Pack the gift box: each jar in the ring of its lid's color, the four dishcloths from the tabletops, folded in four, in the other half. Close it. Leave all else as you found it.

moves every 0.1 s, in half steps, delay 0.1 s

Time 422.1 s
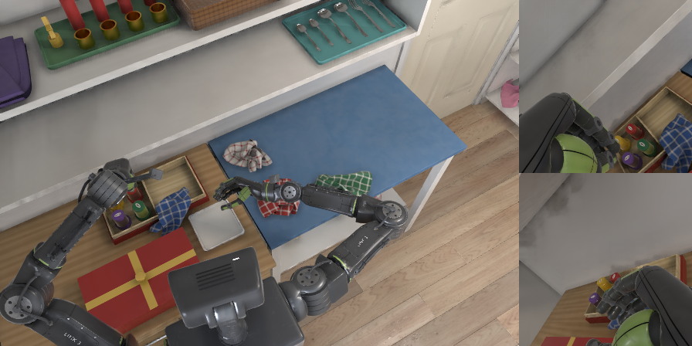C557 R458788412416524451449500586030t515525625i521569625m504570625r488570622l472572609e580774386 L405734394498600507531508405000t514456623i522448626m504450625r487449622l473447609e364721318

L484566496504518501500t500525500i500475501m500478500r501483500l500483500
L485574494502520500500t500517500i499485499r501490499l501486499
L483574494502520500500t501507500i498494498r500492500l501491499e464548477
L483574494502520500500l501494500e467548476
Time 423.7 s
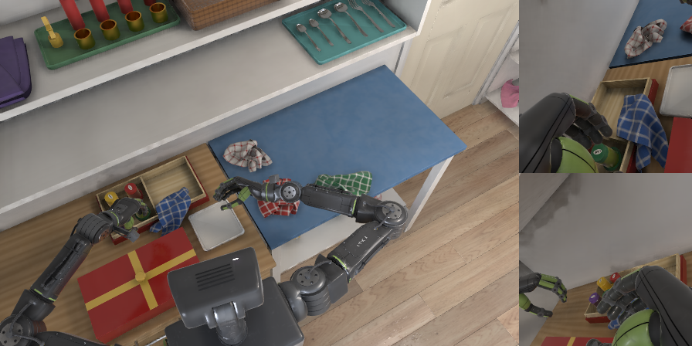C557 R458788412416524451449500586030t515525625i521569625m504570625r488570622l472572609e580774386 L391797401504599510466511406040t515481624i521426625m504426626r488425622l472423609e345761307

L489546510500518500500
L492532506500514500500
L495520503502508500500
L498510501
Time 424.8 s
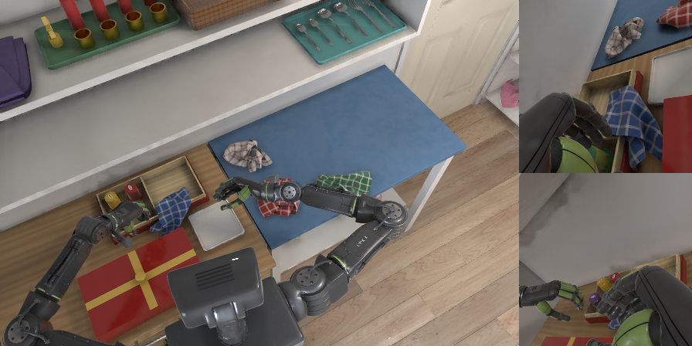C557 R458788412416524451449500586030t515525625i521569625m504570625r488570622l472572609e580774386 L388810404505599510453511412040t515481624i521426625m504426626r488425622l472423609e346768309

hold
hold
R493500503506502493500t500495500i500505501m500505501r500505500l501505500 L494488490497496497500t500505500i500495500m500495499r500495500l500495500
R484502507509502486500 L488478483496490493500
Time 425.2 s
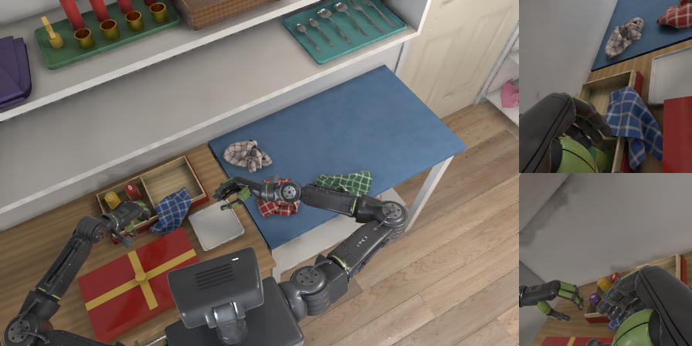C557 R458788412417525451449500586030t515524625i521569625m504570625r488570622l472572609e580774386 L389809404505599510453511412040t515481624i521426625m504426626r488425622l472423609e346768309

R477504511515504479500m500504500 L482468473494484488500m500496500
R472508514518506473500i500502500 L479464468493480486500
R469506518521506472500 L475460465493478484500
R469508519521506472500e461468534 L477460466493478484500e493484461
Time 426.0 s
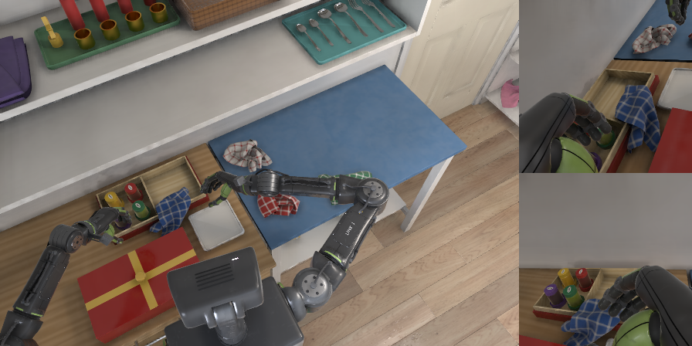C557 R446794420431565469455495589040t515520625i521574626m504574625r488575622l473577609e567763398 L381795392523597504482508402050t515486624i521421625m503421625r488420622l472418609e343762296

R455516508522506474500 L478468472495484485500
R450518505522506474500 L481470475497486485500
R447522500523506472500e416482536 L481472477497486485500
R445526498523504472500e406482532 L481472477497486485500
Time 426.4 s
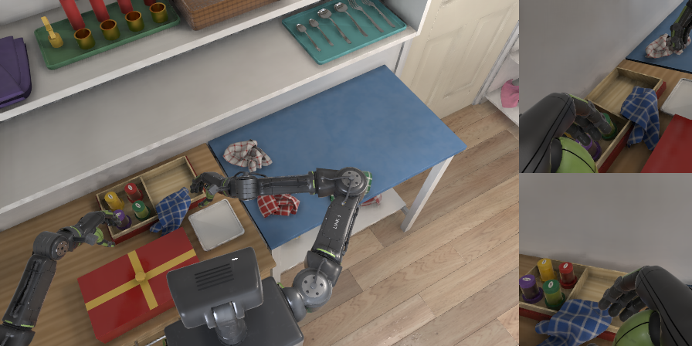C557 R436799423444581483457489590040t515520625i521574626m504574625r488575622l473577609e553760406 L376788386534594505495507400050t515486624i521421625m503421625r488420622l472418609e343762288

R446528496523504472500e401484526 L480474479497486485500
R448528496522506474500e399486520 L482476479497486485500
R448528496522506474500e396486513 L484476480497484485500
R448532496520506474500e394492506 L486478480497486485500
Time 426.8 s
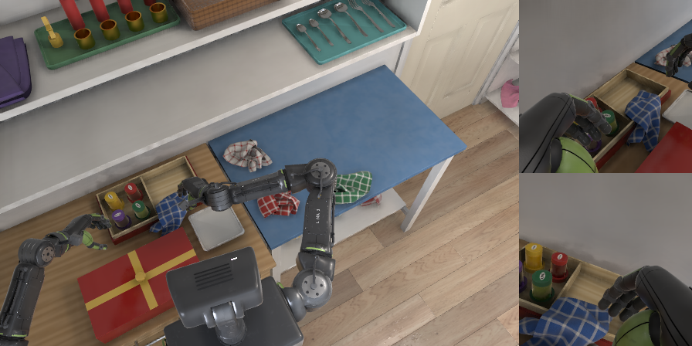C557 R425805423462592499457483589040t515520625i521574626m504574625r488575622l473577609e533757411 L372783382544589508507505400050t515486624i521421625m503421625r488420622l472418609e343761282

R446536496518504477500e397500501 L484476480500488484500
R446540494515504481500e403504494 L484476480500488484500
R448544494514504483500 L486478480500488484500
R450546493512504484500 L490482481500488484500
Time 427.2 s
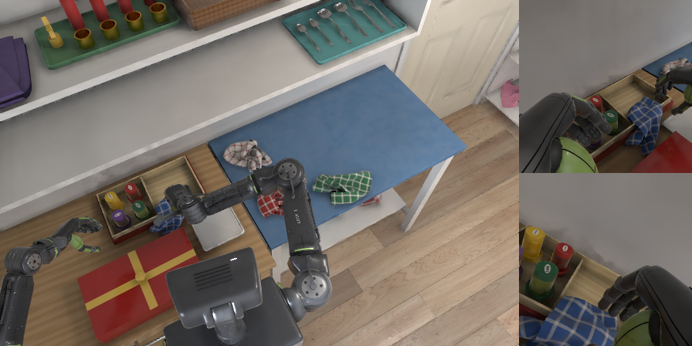C557 R413814422478597512457479588040t515520625i521574626m504574625r488575622l473577609e511756412 L369779378554584512517503402050t515486624i521421625m503421625r488420622l472418609e343762277

R459540492511502486500 L491482486501490486500
R466536494509502490500 L494488488498492489500
R474526496508502492500 L498490491500494492500
R482516496505502495500 L499492494499496494500
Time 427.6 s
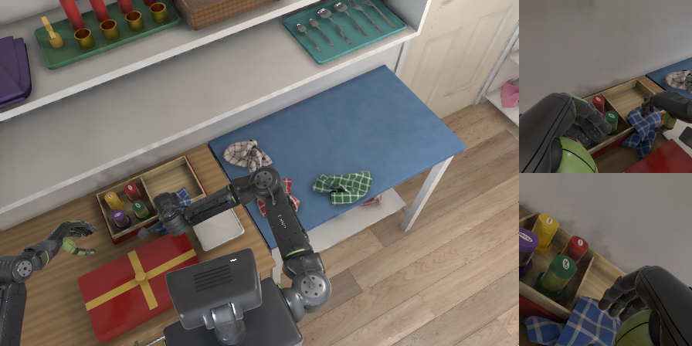C557 R405823422488597520457477587040t515520625i521574626m504574625r488575622l473577609e495760408 L366775375561578516524501403050t515486624i521421625m503421625r488420622l472418609e344763272

R493506496
L502496499
hold
hold
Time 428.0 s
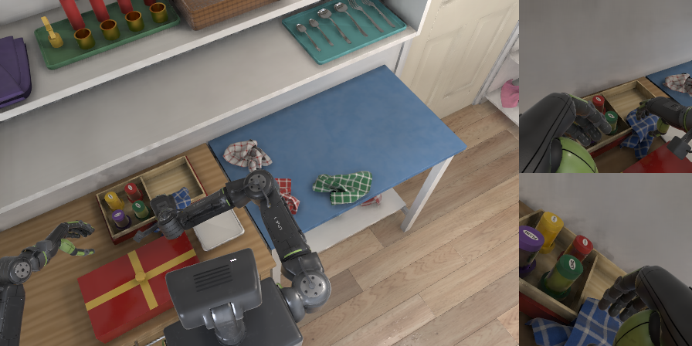C557 R403825421490597521457476587040t515520625i521574626m504574625r488575622l473577609e491762407 L366775375562577517526500403050t515486624i521421625m503421625r488420622l472418609e344763271

R502498499
hold
L504498499
R504498501
hold
L504498499
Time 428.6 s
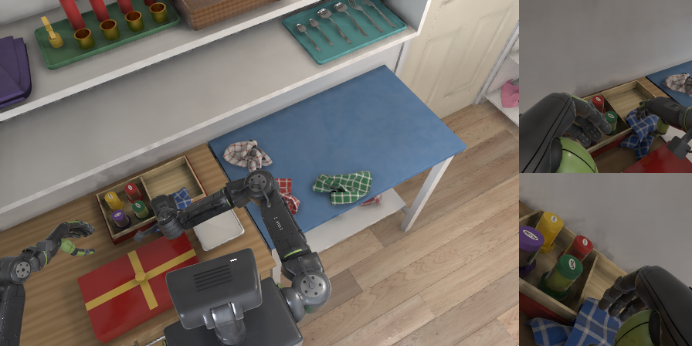C557 R403825422489597521457476587040t515520625i521574626m504574625r488575622l473577609e491762407 L366775375562577517526500403050t515486624i521421625m503421625r488420622l472418609e344763272

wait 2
R502500499
R502506500
R501510502
R501508502
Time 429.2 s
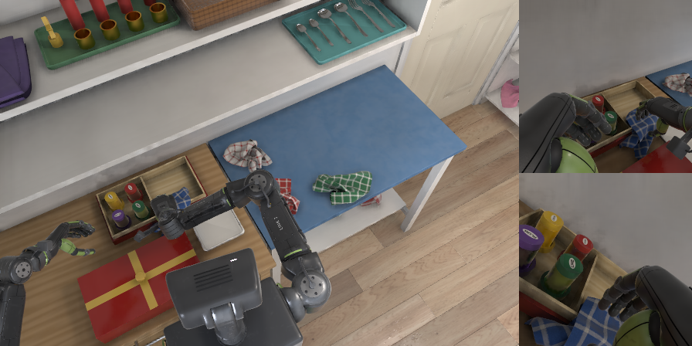C557 R403825422489597521457476587040t515520625i521574626m504574625r488575622l473577609e491762407 L367775375562577517526500403050t515486624i521421625m503421625r488420622l472418609e344763272

R502508500499500498500
R502510500
R502510500
R501510502e498502500
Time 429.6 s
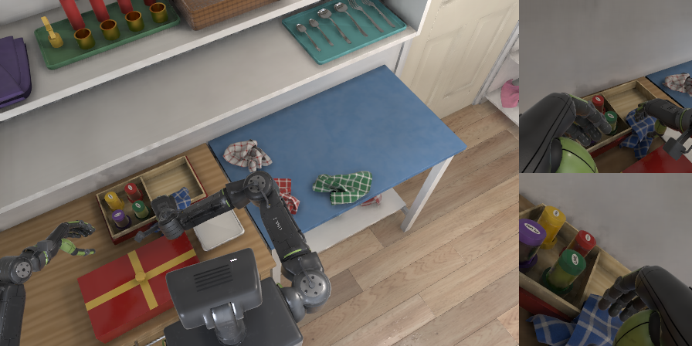C557 R403828422491597521457477587040t515520625i521574626m504574625r488575622l473577609e491764407 L366775375562577517526500403050t515486624i521421625m503421625r488420622l472418609e344763272

R501508502e497500497
R501508502498500501500 Le500500500
R504512501498500500500
R501502504500500500500 L502492499502500500500
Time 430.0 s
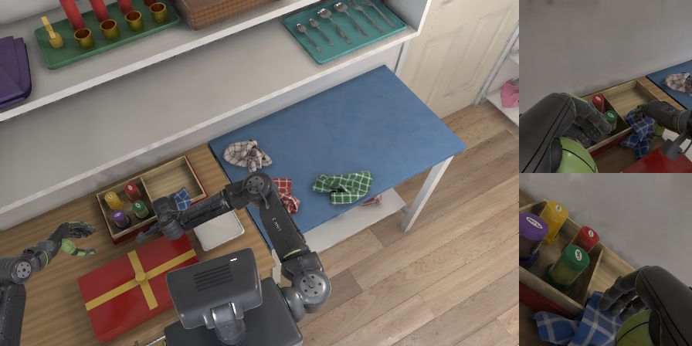C557 R403831423491598520456478587040t515520625i521574626m504574625r488575622l473577609e490765407 L366775375562577516526500403050t515486624i521421625m503421625r488420622l472418609e344763271

R502512500
R502510500
R502510500
R501508502498500500500
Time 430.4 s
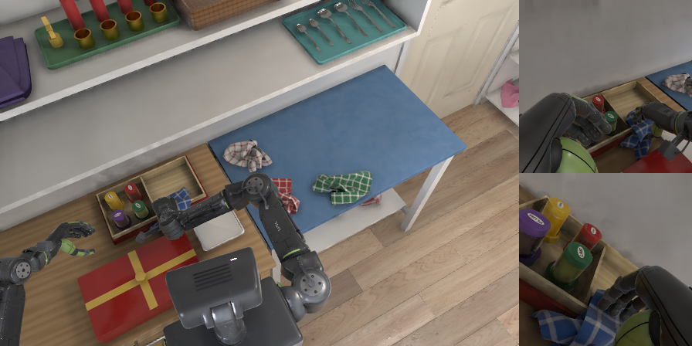C557 R403833423491598519456478587040t515520625i521574626m504575625r488575622l473577609e490765407 L366775375562577517526500403050t515486624i521421625m503421625r488420622l472418609e344762271

R501508502
R502506500
R502504499
hold
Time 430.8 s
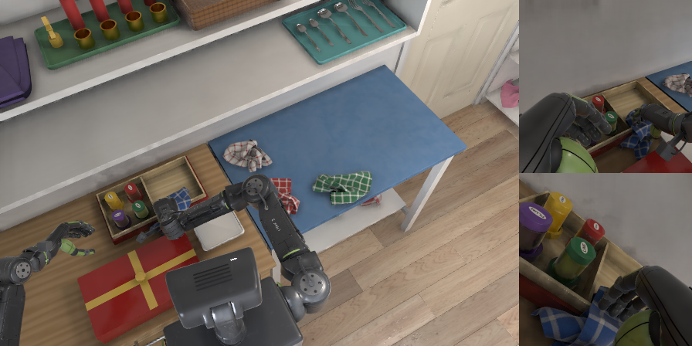C557 R402835424491598519456479588040t515520625i521574626m504574625r488575622l473577609e489767407 L366775375562577517526500403050t515486624i521421625m503421625r488420622l472418609e344762271

hold
Rt500502500i500498500m500499500r500498500l500499500
Rt500506500i500494500m500495500r500495500l500495500
Rr500495500
Rt500505500i500493500m500495500r500495500l500495500
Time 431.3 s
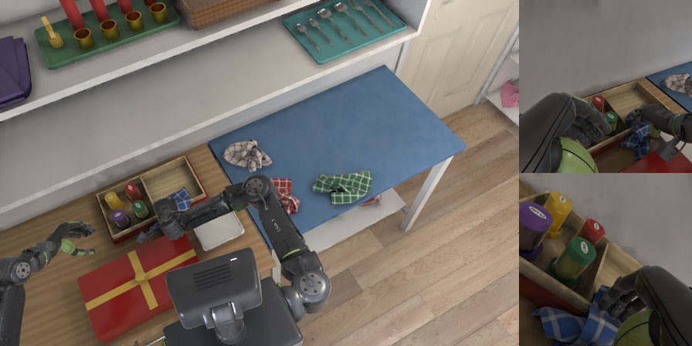C557 R402835424491598519456479587037t515521625i521573626m504573625r488573622l473575609e489767406 L366775375562577517526501403050t515486624i521421625m503421625r488420622l472418609e344762271

R502500499t500505500i500493500m500495500r500495500l500495500
Rt500504500i500492499m500495500r500495500l500495500
Rt500505500i500491499m500495500r500495500l500495500
Rt500504500i500491499m500495500r500495500l500495500
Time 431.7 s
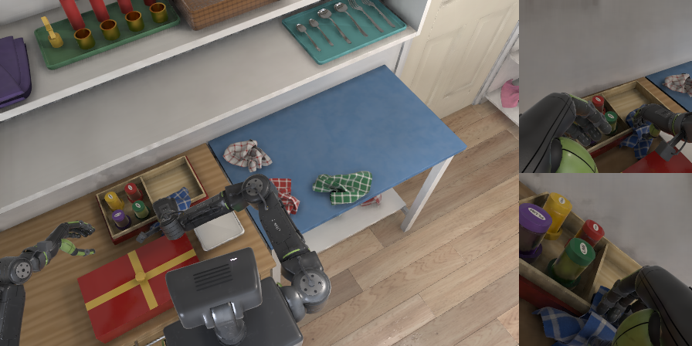C557 R402835424491598519456479587025t515528625i521568626m504567625r488567622l473568609e489767406 L366775375562577517526501403050t515486624i521421625m503421625r488420622l472418609e344762271

Rt500504500m500495500r500495500l500495500
Rt500505500i500495500m500495500r500495500l500495500
Rt500505500i500495500m500495500r500495500l500495500
Rt499505500i500495500m500495500r500495500l500495500
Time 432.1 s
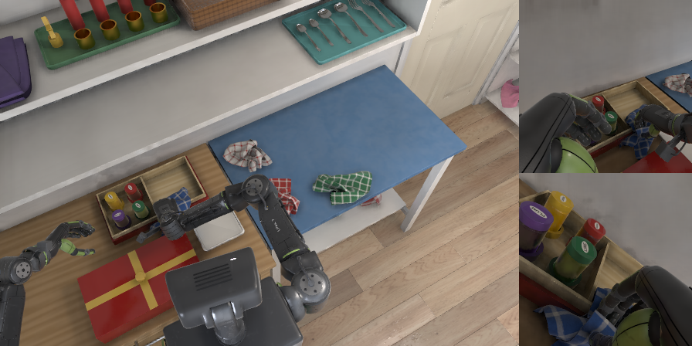C557 R402835424491598519456479587012t516533625i521559625m504561625r488561622l473562609e489767406 L366775375562577517526500403050t515486624i521421625m503421625r488420622l472418609e344762271

Rt499505500i500495500m500495500r500494500l500495500
Rt500505500i500494500m500495500r500494500l500495500
Rt500506500i500494500m500495500r500494500l500495500
Rt500508499i500493498m500494499r500494500l500495500
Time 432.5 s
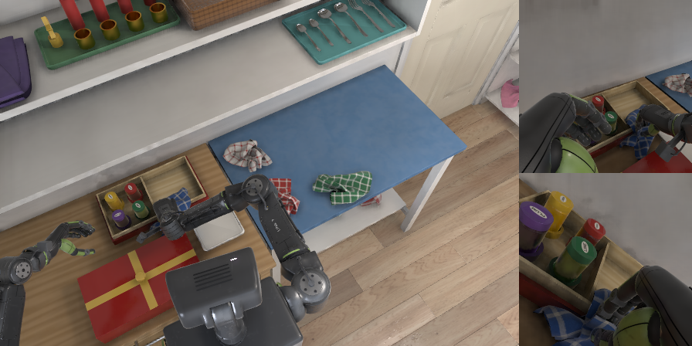C557 R402835424491598519456479588002t515537625i521553626m504555626r488553622l472555609e489767406 L366775375562577517526501403050t515486624i521421625m503421625r488420622l472418609e344762271

Rt500509499m500494499r500495500l500495500
Rt500504498i500497499m500493499l500496500
Rt501509497i499495498m501497498
Rt501514495i499492497m501496497
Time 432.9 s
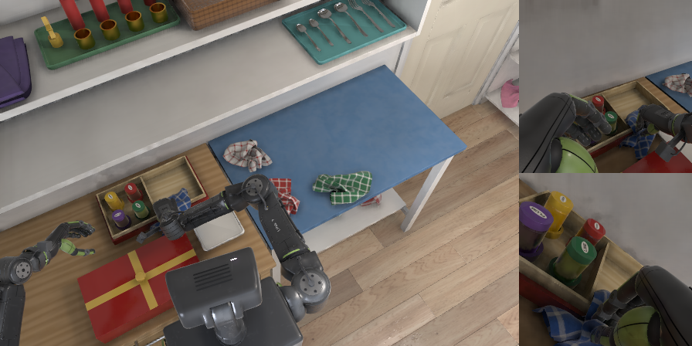C557 R402835424491598519456479588000t515537626i522553626m503551627r488548622l472550609e489767406 L366775375562577517526501403050t515486624i521421625m503421625r488420622l472418609e344762271

Rt502520494i499490497m501497498
hold
hold
Rt501518494
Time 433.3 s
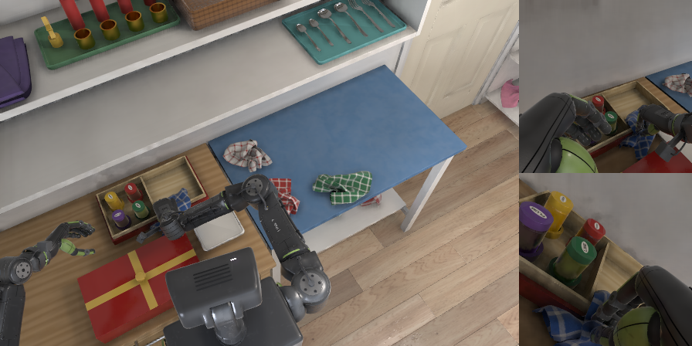C557 R402835424491598519456479588000t515538626i522552626m504552626r488548622l472549609e489767406 L366775375562577517526501403050t515486624i521421625m503421625r488420622l472418609e344762271

hold
Rm500495497
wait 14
R506482499500500502500 L506498499501500496500
R508464502501500504500 L510496502501500494500
R510448502503498507500 L512496501502498492500
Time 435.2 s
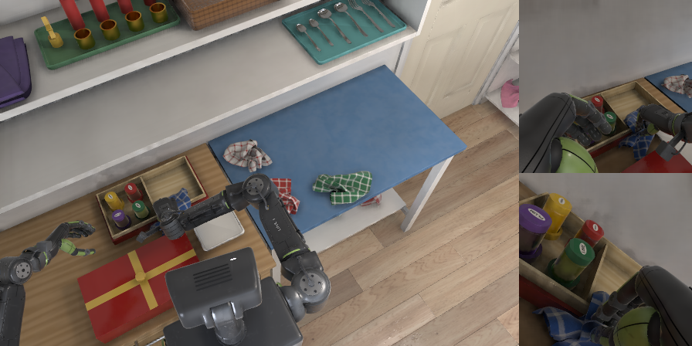C557 R403833424490598519456479587000t515538626i522552626m504552626r488548622l472549609e490767407 L367775375564575517526500403050t515486624i521421625m503421625r488420622l472418609e344762271

R512442503501498506500 L514496501502498490500
R514442503501500506500e519466505 L512498501503498488500
R514440503503500507500 L514498503503498488500
R514440501503498507500 L514498503502498490500e501500496
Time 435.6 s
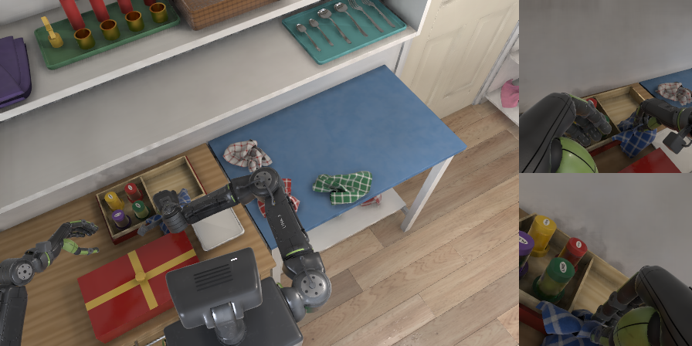C557 R404822425485597520457476587000t515538626i522552626m504552626r488548622l472549609e495761408 L369775375569570519527500404050t515486624i521421625m503421625r488420622l472418609e344763270

R514438501501498506500 L516496504502498490500
R516442500501498506500 L516498504502498490500
R519444498500498508500 L516500504503498488500
R521442497500498508500 L516498504505498489500
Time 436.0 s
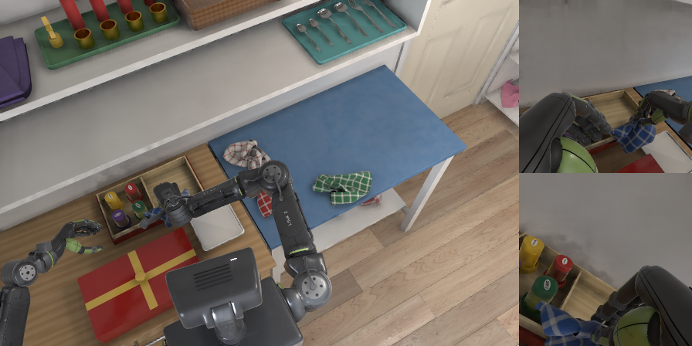C557 R407809425480596520457473586000t515538626i522552626m504552626r488548622l472549609e501754409 L372774377573564521528500404050t515486624i521421625m503421625r488420622l472418609e344764270

R524442495500498508500 L516498504504498491500
R526444494500498508500e535472500 L518498504502498490500
R526446494500498508500 L518498504502498490500
R526446494500498508500 L517500506502498490500
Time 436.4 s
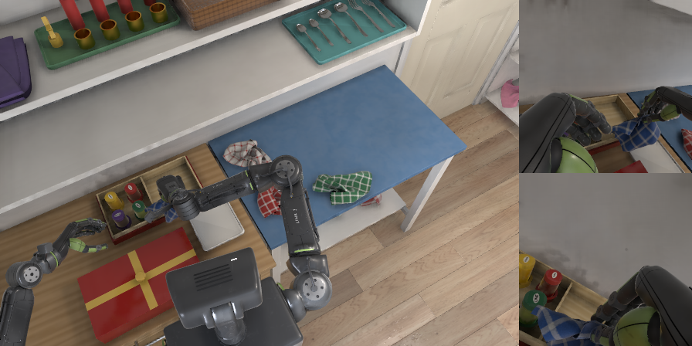C557 R411797424474594520457470585000t515538626i522552626m504552626r488548622l472549609e509749410 L375774378578558524530500404050t515486624i521421625m503421625r488420622l472418609e344764269

R526444494500496508500 L517498508505498489500
R527444492500496508500 L521500507505498489500
R527446492498498508500e536478496 L521500507502498490500
R527446492498498508500e534476494 L521498507502498490500
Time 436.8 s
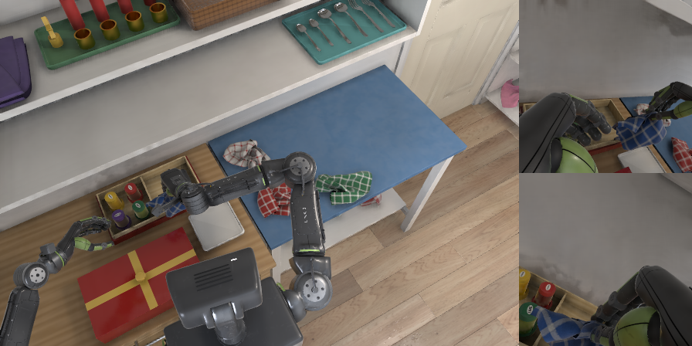C557 R416786423468593519457467584000t515538626i522552626m504552626r488548622l472549609e517745410 L379774380582551527531500405050t515486624i521421625m503421625r488420622l472418609e344765269

R525446491498498508500 L521498509504498491500
R525446489497498505500 L521500509504498493500
R525444489495498505500 L522498509501498494500
R525444489495498505500 L522498509501498494500
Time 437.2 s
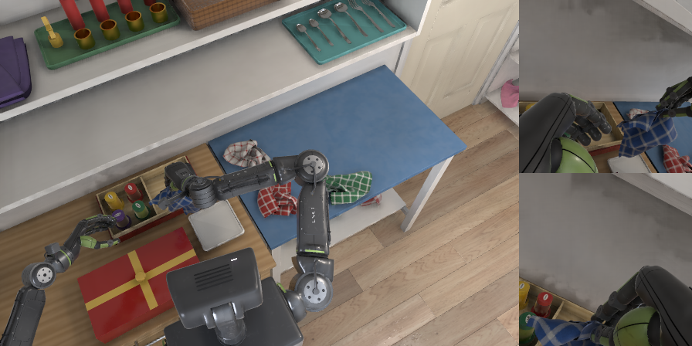C557 R421774421463591517458467585000t515538626i522552626m504552626r488547622l472549609e524741409 L382774382584545529532500405050t515486624i521421625m503421625r488420622l472418609e344766270

R524446487495498505500 L524498510503500495500
R524444485493498504500e525476487 L524500510504500493500
R524446487493498503500 L524498512502498492500
R524446487495498503500 L524498512501498494500
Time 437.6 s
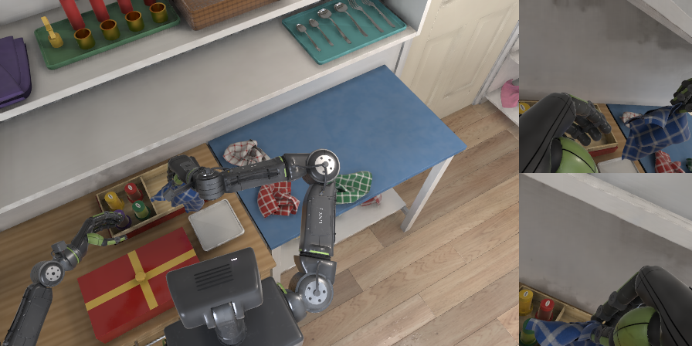C557 R425763418459591512458470585000t515538626i522552626m504552626r488547622l472549609e530737407 L387774385587540530533500406050t515486624i521421625m503421625r488420622l472418609e344766272

R524446487495498505500 L524498512501498494500
R523450489495498505500 L522498509503498495500
R521454488495498503500 L521498509503498495500
R517464490495498503500 L517498506
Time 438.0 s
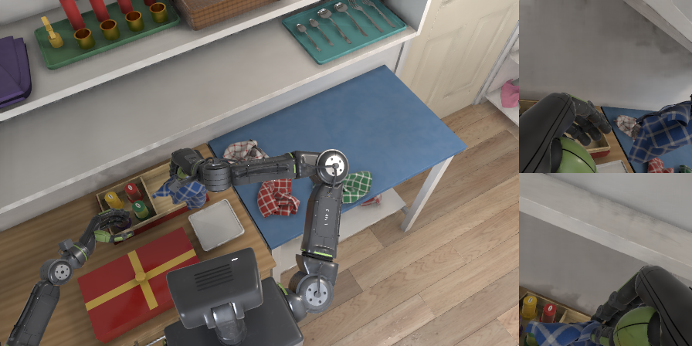C557 R430752415457590508457472586000t515538626i522552626m504552626r488547622l472549609e535733404 L392774387588536532534500406050t515486624i521421625m503421625r488420622l472418609e343767275

R512474493 L513500505500500498500
hold
R504494499
hold
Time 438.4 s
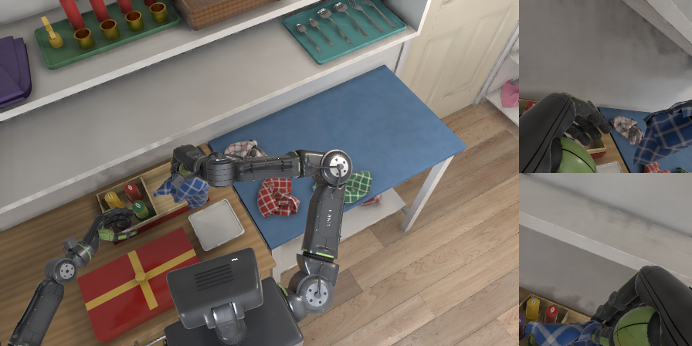C557 R431748414456589506457473586000t515538626i522552626m504552626r488547622l472549609e537732403 L393774389588534532534500406050t515486624i521421625m503421625r488420622l472418609e343767277

hold
hold
hold
hold
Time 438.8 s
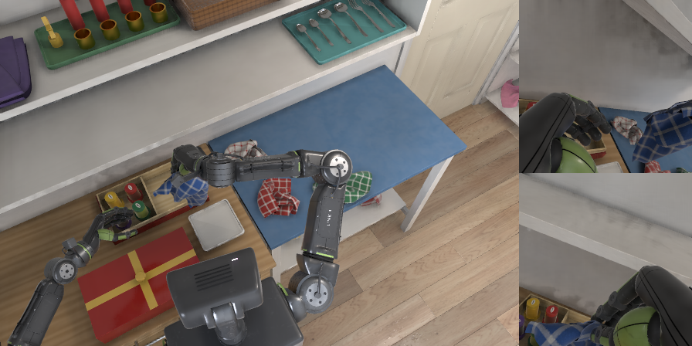C557 R431748414456589506457473586000t515538626i522552626m504552626r488547622l472549609e537732403 L393774388588534532535500406050t515486624i521421625m503421625r488420622l472418609e343767276

hold
hold
hold
hold
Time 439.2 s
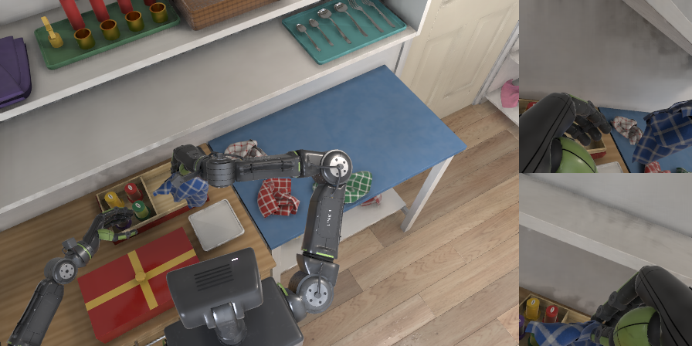C557 R431748414456589506457473586000t515538626i522552626m504552626r488547622l472549609e537732403 L393774388588534532535500406050t515486624i521421625m503421625r488420622l472418609e343767276

hold
hold
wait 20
L504492499512500503500t500494500i500504500m501505500r500505500l500505500
L508488500521502507500
